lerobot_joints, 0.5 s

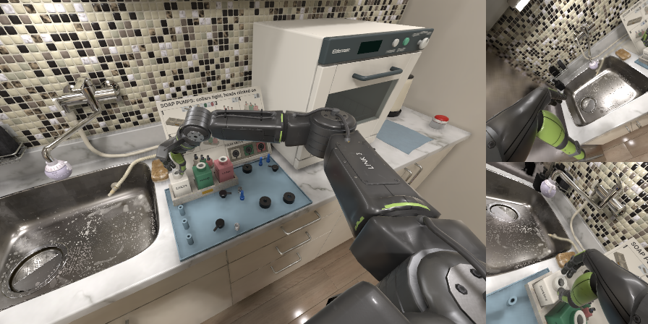R joints 88 32 -90 88 68 -53 32, 593 -61 986, 6 3 -100, 85 52 6, 26, tips 15 26 124, 24 68 126, 7 67 125, -10 41 65, -21 39 58. L joints 11 106 31 103 105 -91 21, 363 422 1268, 0 0 -100, -100 0 0, 96, tips 15 12 123, 21 -106 124, 4 -106 125, -13 -107 122, -28 -104 102. Torso joints 430. Base. Head -28 41. Camera 97 -38 1407, 66 -36 -66, -47 -88 0
{"right_j1.pos": 88.4, "right_j2.pos": 31.7, "right_j3.pos": -90.1, "right_j4.pos": 88.2, "right_j5.pos": 68.0, "right_j6.pos": -52.9, "right_j7.pos": 32.0, "right_grip.pos": 27, "right_thumb_x.pos": 15.2, "right_thumb_y.pos": 26.2, "right_thumb_z.pos": 124.4, "right_index_x.pos": 23.5, "right_index_y.pos": 67.5, "right_index_z.pos": 125.8, "right_middle_x.pos": 6.8, "right_middle_y.pos": 67.5, "right_middle_z.pos": 125.4, "right_ring_x.pos": -9.6, "right_ring_y.pos": 40.5, "right_ring_z.pos": 64.7, "right_little_x.pos": -21.5, "right_little_y.pos": 39.5, "right_little_z.pos": 58.5, "left_j1.pos": 11.0, "left_j2.pos": 106.3, "left_j3.pos": 31.1, "left_j4.pos": 102.7, "left_j5.pos": 105.2, "left_j6.pos": -90.7, "left_j7.pos": 20.6, "left_grip.pos": 100, "left_thumb_x.pos": 15.0, "left_thumb_y.pos": 12.0, "left_thumb_z.pos": 123.1, "left_index_x.pos": 21.1, "left_index_y.pos": -105.6, "left_index_z.pos": 124.2, "left_middle_x.pos": 4.0, "left_middle_y.pos": -106.2, "left_middle_z.pos": 125.3, "left_ring_x.pos": -12.6, "left_ring_y.pos": -106.9, "left_ring_z.pos": 121.5, "left_little_x.pos": -28.1, "left_little_y.pos": -104.4, "left_little_z.pos": 102.2, "t1.pos": 429.6, "forward.pos": 0.0, "left.pos": 0.0, "turn_left.pos": 0.0, "pan.pos": -28.0, "tilt.pos": 41.1}

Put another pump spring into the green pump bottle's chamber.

{"right_j1.pos": 88.8, "right_j2.pos": 44.1, "right_j3.pos": -89.5, "right_j4.pos": 100.5, "right_j5.pos": 82.9, "right_j6.pos": -50.6, "right_j7.pos": 8.8, "right_grip.pos": 29, "right_thumb_x.pos": 15.2, "right_thumb_y.pos": 25.2, "right_thumb_z.pos": 124.4, "right_index_x.pos": 23.4, "right_index_y.pos": 68.3, "right_index_z.pos": 125.8, "right_middle_x.pos": 6.8, "right_middle_y.pos": 68.5, "right_middle_z.pos": 125.4, "right_ring_x.pos": -9.6, "right_ring_y.pos": 40.7, "right_ring_z.pos": 66.2, "right_little_x.pos": -21.2, "right_little_y.pos": 39.4, "right_little_z.pos": 58.5, "left_j1.pos": 10.8, "left_j2.pos": 106.9, "left_j3.pos": 31.3, "left_j4.pos": 102.1, "left_j5.pos": 105.7, "left_j6.pos": -90.7, "left_j7.pos": 20.4, "left_grip.pos": 100, "left_thumb_x.pos": 15.0, "left_thumb_y.pos": 12.0, "left_thumb_z.pos": 123.1, "left_index_x.pos": 21.1, "left_index_y.pos": -105.6, "left_index_z.pos": 124.2, "left_middle_x.pos": 4.0, "left_middle_y.pos": -106.2, "left_middle_z.pos": 125.3, "left_ring_x.pos": -12.6, "left_ring_y.pos": -106.9, "left_ring_z.pos": 121.5, "left_little_x.pos": -28.1, "left_little_y.pos": -104.4, "left_little_z.pos": 102.2, "t1.pos": 426.5, "forward.pos": 0.0, "left.pos": 0.0, "turn_left.pos": 0.0, "pan.pos": -28.0, "tilt.pos": 41.1}
